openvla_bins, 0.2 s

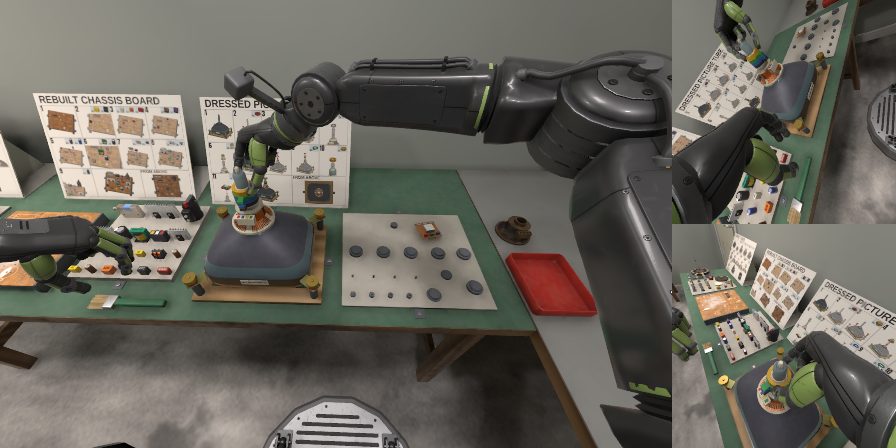R -171 -77 466, -41 80 43, -59 -59 55, 20, tips 11 22 124, 15 69 125, 7 45 63, -10 43 56, -22 42 51. L -379 85 408, -1 67 74, -73 50 -46, 41, tips 15 -19 124, 24 -75 125, 7 -75 125, -10 -40 66, -22 -40 59. Base. Head 2 47. Camera 526, 0 -68 -73

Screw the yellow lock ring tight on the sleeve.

128 128 128 129 133 132 14 129 128 128 128 128 129 128 128 128 128 128 128 128 128 128 128 128 128 128 128 128 109 128 128 128 128 128 128 128 128 128 128 128 128 128 128 128 128 128 128 128 128
